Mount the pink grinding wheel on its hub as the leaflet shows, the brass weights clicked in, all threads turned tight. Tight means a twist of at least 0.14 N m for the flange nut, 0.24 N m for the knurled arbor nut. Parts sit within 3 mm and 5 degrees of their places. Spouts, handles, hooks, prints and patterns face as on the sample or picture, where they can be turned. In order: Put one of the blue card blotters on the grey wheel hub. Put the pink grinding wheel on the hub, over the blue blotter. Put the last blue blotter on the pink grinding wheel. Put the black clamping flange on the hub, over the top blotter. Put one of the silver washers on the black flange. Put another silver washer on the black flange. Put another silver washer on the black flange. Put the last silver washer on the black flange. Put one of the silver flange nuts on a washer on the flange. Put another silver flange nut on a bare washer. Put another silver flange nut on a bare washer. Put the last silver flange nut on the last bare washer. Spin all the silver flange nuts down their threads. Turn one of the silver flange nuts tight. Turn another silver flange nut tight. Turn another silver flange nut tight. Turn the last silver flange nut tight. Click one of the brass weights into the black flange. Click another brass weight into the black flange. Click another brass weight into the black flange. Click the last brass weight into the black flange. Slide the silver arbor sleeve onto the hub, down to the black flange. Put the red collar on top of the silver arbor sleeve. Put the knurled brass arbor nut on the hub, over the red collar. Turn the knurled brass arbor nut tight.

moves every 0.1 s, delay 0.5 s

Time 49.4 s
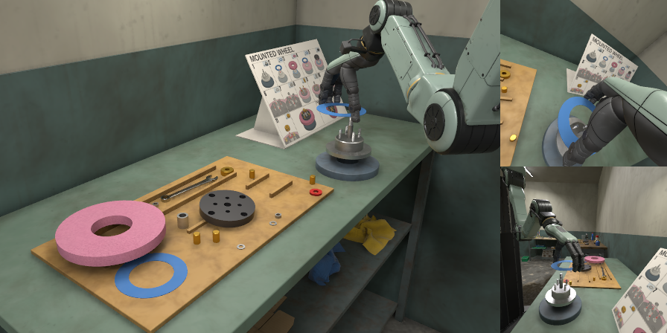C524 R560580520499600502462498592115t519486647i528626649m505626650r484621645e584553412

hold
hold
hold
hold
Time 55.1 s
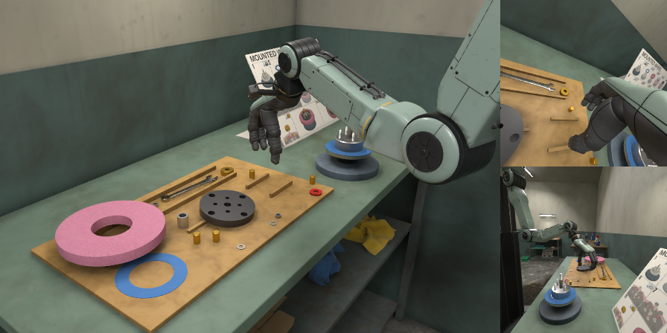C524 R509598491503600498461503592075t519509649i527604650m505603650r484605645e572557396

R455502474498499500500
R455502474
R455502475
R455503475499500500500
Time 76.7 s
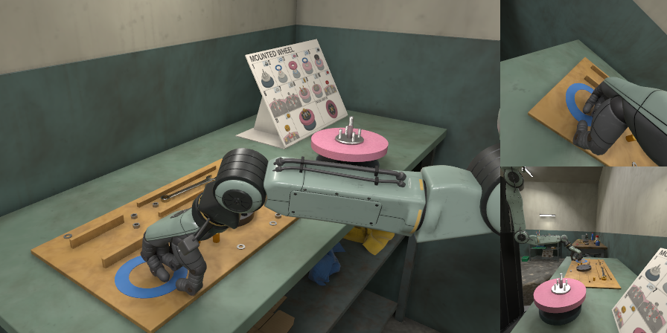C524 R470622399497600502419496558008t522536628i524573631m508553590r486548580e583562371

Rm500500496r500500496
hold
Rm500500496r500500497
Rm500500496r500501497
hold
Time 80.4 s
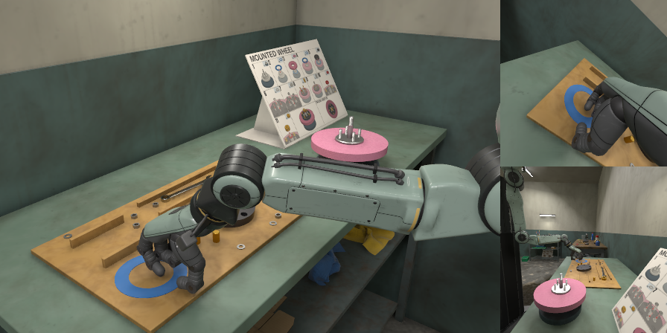C524 R469621400497600502419496558018t522530628i523583631m508552589r486548580e583562371

Rt500503501i500496500
Rt500505500i501495500
Ri501495500
Rt500503500i501495500
Ri500495500
Rt500501500i500495500
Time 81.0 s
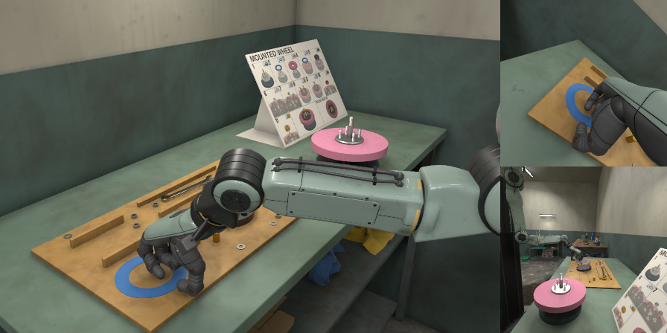C524 R469622400497600502419496558018t522530628i523583631m508552589r486548580e583562371

Rt500502500i500495500
Rt500503500i501495500
Rt500504500i501495500
Rt500501499i500499499
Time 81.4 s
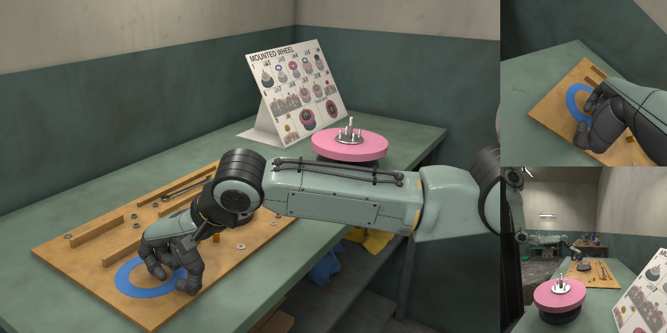C524 R469622400497600502419496558011t522535628i524577630m508552589r486548580e583562371

Rt500503498i500497498m500500497r500500497
Ri500498498m500500496r500500496
Rt501504499i501497499
Rm500500496r500500496
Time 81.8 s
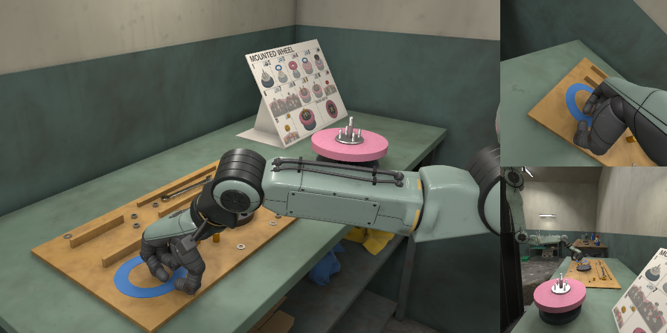C524 R469622400497600502419496558007t522536628i524572631m508552589r486548580e583562371

hold
Ri500496499m500500496r500500497
Rm500500496r500501497
hold
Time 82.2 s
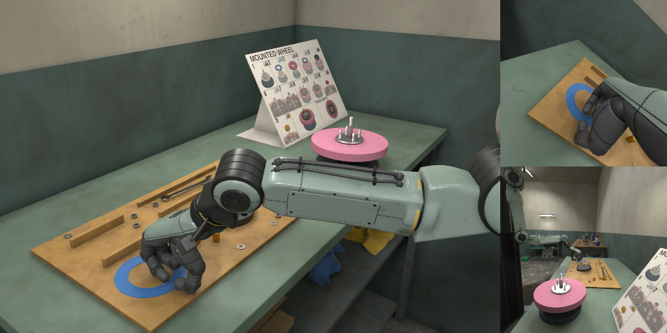C524 R469622400497600502419496558006t522537628i524571630m508553588r486548578e583562371

Rm500501497r500501498
Rr500501498
hold
hold
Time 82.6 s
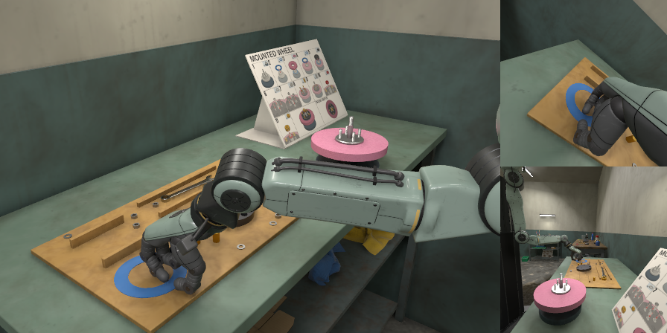C524 R469622400497600502419496558006t522537629i525572630m508553583r486548574e583562371

R500500500
R500498500
R500496500i500497499r500501500
R500493500t500502499i500498499m500500501r500500501
R500492500m500499502r500500502
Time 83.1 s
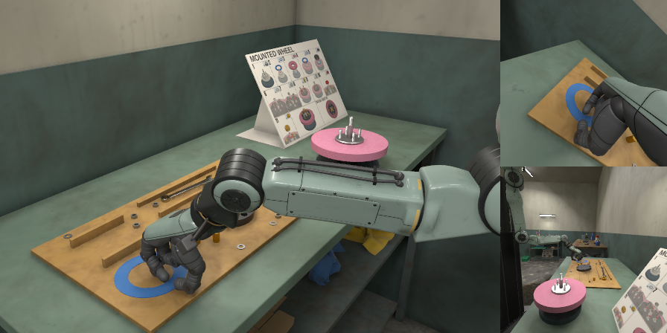C524 R469622400497600502419496558006t522537629i524571630m508554578r486550570e583562371

R500491500m500499503r500499502
R500490500r500499502
R500490500
R500490500
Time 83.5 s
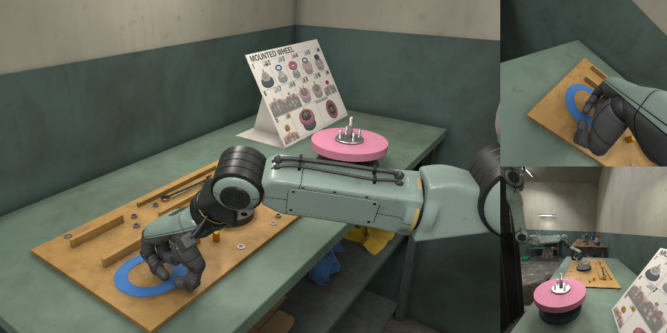C524 R469621400497600502419496558006t522537629i524571631m508554578r486550569e583562371

R500492500
hold
hold
hold
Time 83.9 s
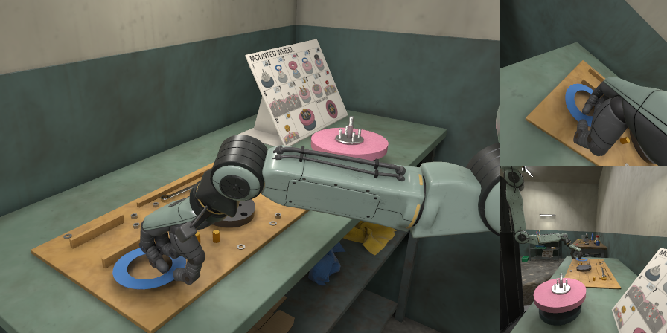C524 R469616400497600502419496558005t522537629i524571631m508553581r486550572e583562371

hold
hold
R500497501
R498494502
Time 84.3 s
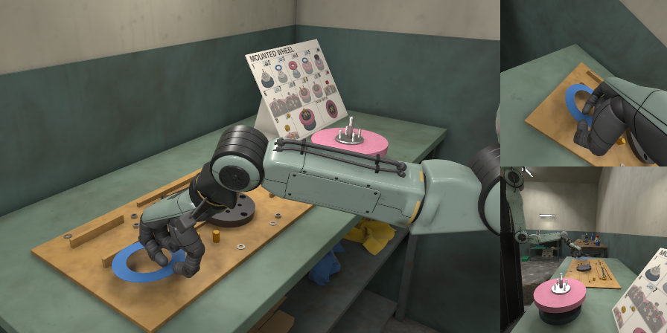C524 R469614400497600502419496558006t522537629i524571631m508553581r486549572e583562371

R492493507
R486495514
R481497519
R478499522501500501500
R477499523
R477499523
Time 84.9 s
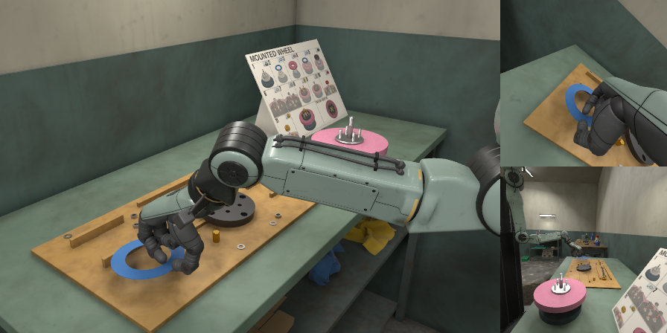C524 R469613400497600502419496558006t522537629i524571631m508553581r486549572e582562371

R477498523501501501500t500503499i500497499m500500501r500500501
R478499523501501502500t500504499
R481502519i501496499m500500499r500501499
R485504515t501504498r500501498
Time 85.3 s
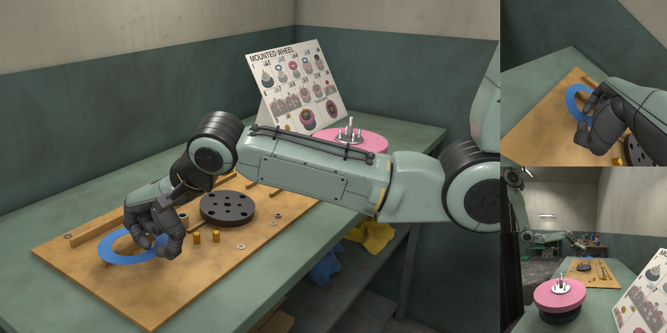C524 R461611408496600503419496558006t522537629i524571631m508553581r486549572e574561373

R492505509t501505498i501495498m500501497r500501497
R497506503
Rt500503499
Rt500501500i500498499
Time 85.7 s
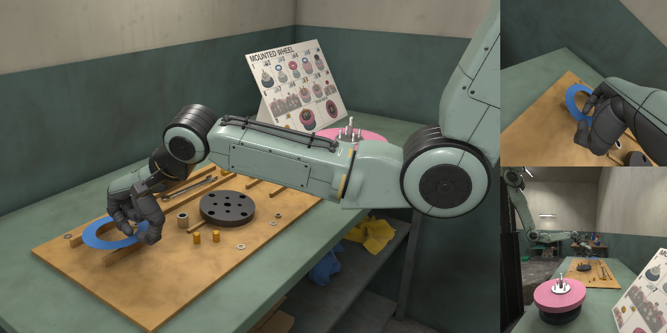C524 R450611418495600503419494559005t522537629i524571631m508553582r486549573e563559378

Rt499499501i499500501m500499511r500498510
Rt499502501i500497501
Rt499504501
Rt500505501i500496501
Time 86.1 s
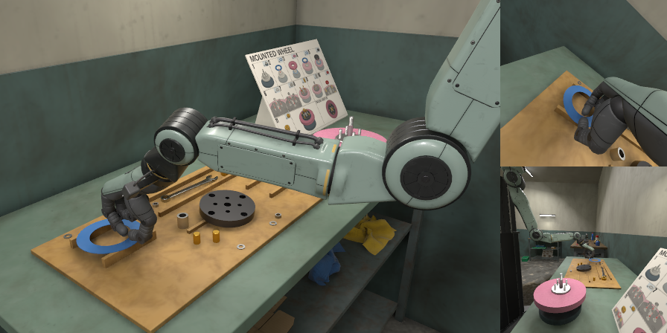C524 R446614423495600503419494559000t523542627i525567630m508553579r486551570e558557380

R498497501t500505500i500498500
R494492503t500504500
R484490507499500499500t500501500
R473491512498500497500t501501499i501497498m500500499r500500499
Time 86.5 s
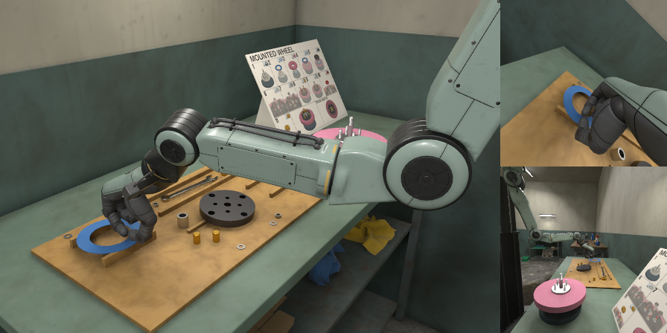C524 R446614422495600504419494559000t522543628i525565630m508552589r487548579e558557380

R473494512m500500496r500500497
R480496508499500498500r500500496
R491498504m500500496
Ri500498499m500500497r500500497
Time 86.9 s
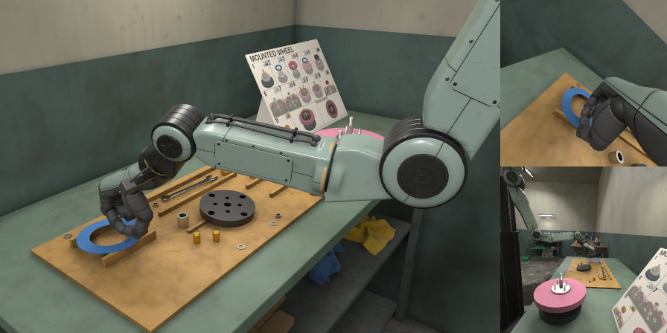C524 R445612423495600504419494559000t522547629i525563631m508552590r486549580e557557380

R501499500m500500497r500501497
R500499500
hold
hold
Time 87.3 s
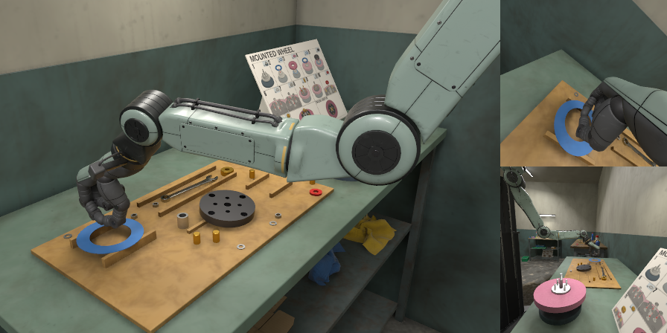C524 R434609427499600501419498559000t522547628i526562630m508553586r486549577e544551385

Rt500501500i500499500
Rt500492508i498510506m500499505r500499502
Rt498462520i496543512m498517535r499502524
Rt498427510i497572504m496559552r497533555
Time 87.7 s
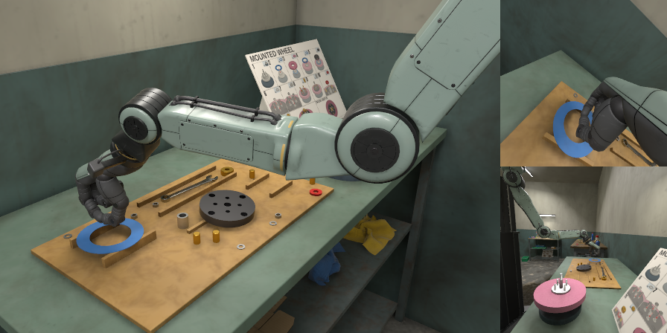C524 R434609428498600501419498559000t522547628i525562630m508553583r486550573e543550385

Rt496423489i503572492m496594537r495581555
Rt496448481i505549485m499586509r497596526
Rt499476483i505523489r501569498
Ri502510494m501517493
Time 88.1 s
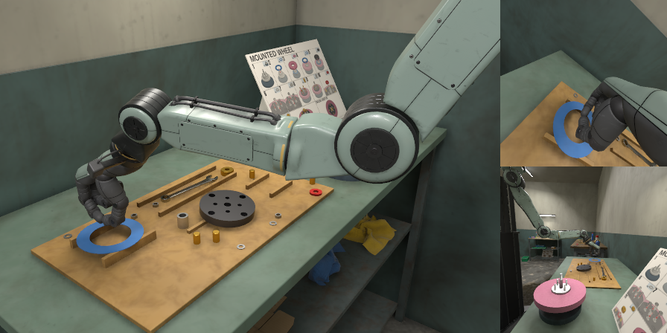C524 R434609428498600501419498559000t522545630i525564632m508552584r486549574e543550385

Ri501504497m500505497r501514493
Rr500509494
Rt501501501i500499502m500499502r500502500
R500503500t501505504i500495505m500495505r500494506
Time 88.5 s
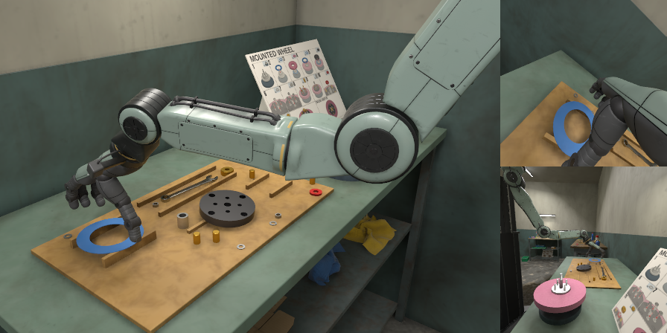C524 R434609428499600501419498559115t520473638i525645632m504638634r482620636e543550385

R500506500t501508508i500492508m500491508r500490509
R500509500t500511510i500490509m500489509r500489509
R500512500t500512509i500489509m500489509r500489509
R500510500t500511507i500488509m500489509r500496504
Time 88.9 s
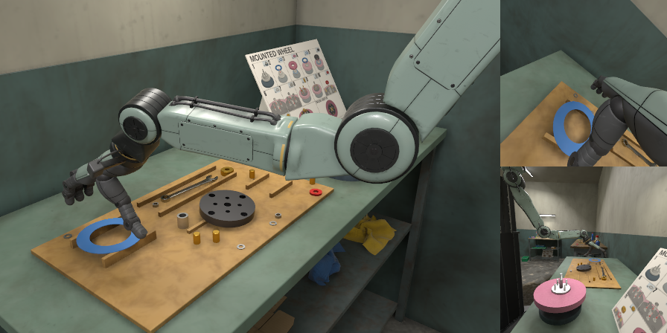C524 R434609428498600501419498559115t519457626i527655626m505656627r484655623e543550385

R500506500i500494505m500495504r500496503
Ri500495503m500496503r500497502
Rt500502501m500498501
Rt500494497i500497501
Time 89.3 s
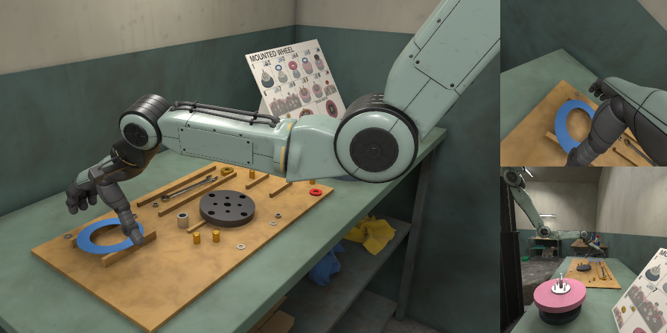C524 R434611428499600501419498559115t520464633i527648634m505647635r484645632e543550385

Rt500493496i501500501
Rt500498498i501499501m500498501r500498501
Rt500504502i500496503m500495503r500495503
Ri500494504
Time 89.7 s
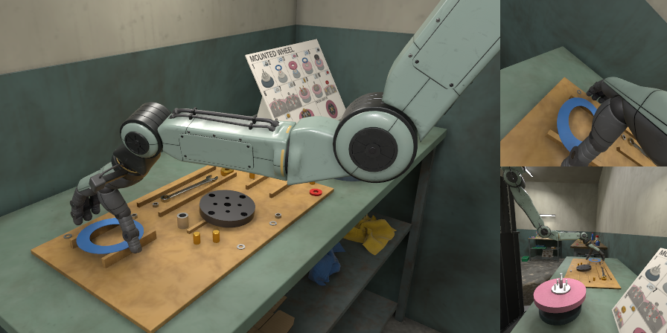C524 R434614428499600501419498559115t520476641i527637642m505638643r484638638e543550385

Rt500505503i500494503m500496503r500496503
Rt500504503i500493504m500495503r500496503
Rt500504503i500493503m500495503r500495503
Rt500504503m500495502r500494502
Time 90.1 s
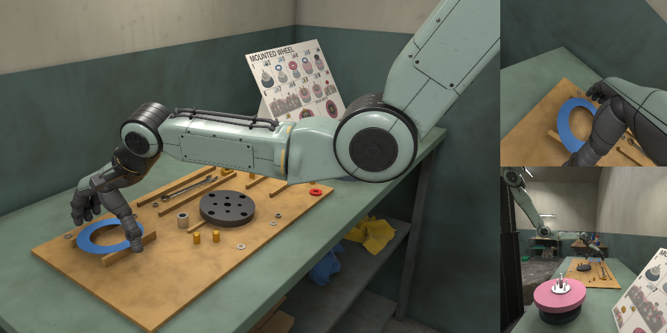C524 R434614428498600501419498559115t520471638i527636643m505636644r484636639e543550385

Rt500506503i500496501m500495501r500494501
Rt500507503i500497500m500495500r500495501
Rt500506503i500495500m500495500r500495500
Rt500501500i500494500m500499500r500495500
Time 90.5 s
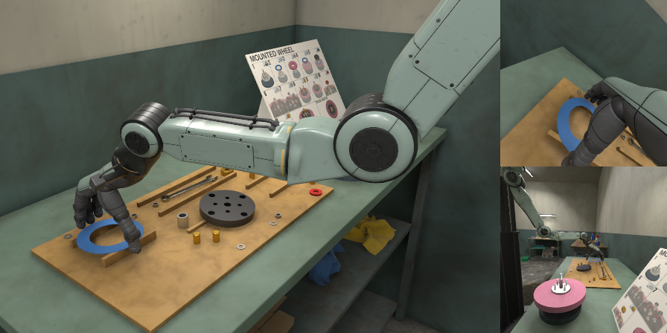C524 R434614428498600501419498559115t520478643i527627648m505629648r484630644e543550385

Rt500502500i500499500r499494500
Rt500502500
Ri500501501
Ri500499501
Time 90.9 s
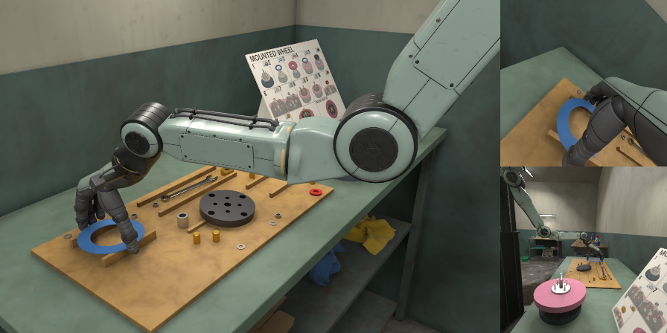C524 R434614428498600501419498559115t520484646i527622650m505623649r484623645e543550385

hold
hold
hold
R502494501
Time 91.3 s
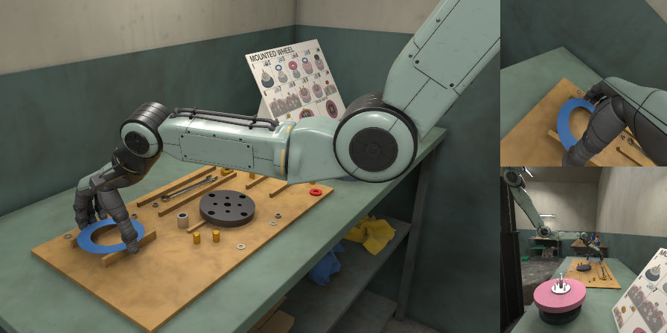C524 R434614428499600501419498559115t520484646i527621649m505623650r483617645e543550385

R505487503
R514480510
R525477518
R534480524
R540484528
